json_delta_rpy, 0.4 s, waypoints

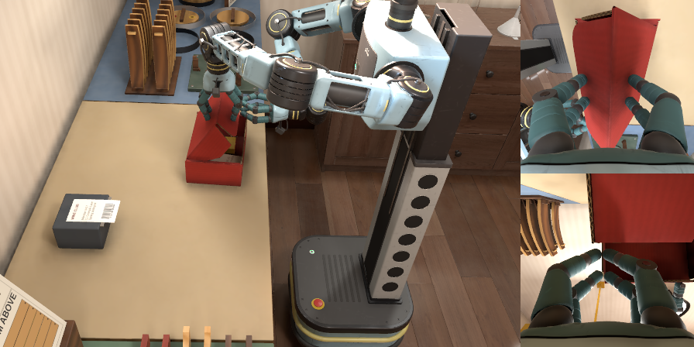R 428 -93 939, 100 -4 -2, 4 100 -1, 1, tips 18 -15 129, 19 2 128, -19 3 127, -19 -15 130. L 493 28 1002, -5 0 -100, 100 -6 -5, 54, tips 19 35 131, 19 -34 131, -19 -35 131, -19 36 131. Base. Camera 444 1194 1803, -5 -75 -66, -100 1 5

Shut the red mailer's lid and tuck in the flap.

{"right": {"position": {"x": -16.1, "y": -50.3, "z": 1.6}, "rotation": {"roll": 0.0, "pitch": 0.4, "yaw": -9.1}, "grip": 0.21, "thumb": {"thumb_x": 0.0, "thumb_y": -9.8, "thumb_z": 2.3}, "index": {"index_x": 0.0, "index_y": 22.3, "index_z": 2.3}, "middle": {"middle_x": 0.0, "middle_y": 20.9, "middle_z": 3.3}, "ring": {"ring_x": 0.0, "ring_y": -10.3, "ring_z": 0.7}}, "left": {"position": {"x": 1.2, "y": 0.8, "z": -1.3}, "rotation": {"roll": 0.0, "pitch": -0.2, "yaw": 0.1}, "grip": 0.46, "thumb": {"thumb_x": 0.0, "thumb_y": -0.6, "thumb_z": 0.0}, "index": {"index_x": 0.0, "index_y": 2.2, "index_z": -0.1}, "middle": {"middle_x": 0.0, "middle_y": 3.3, "middle_z": -0.6}, "ring": {"ring_x": 0.0, "ring_y": -2.0, "ring_z": 0.0}}, "base": {"forward": 0.0, "left": -0.1, "turn_left": 0.0}}
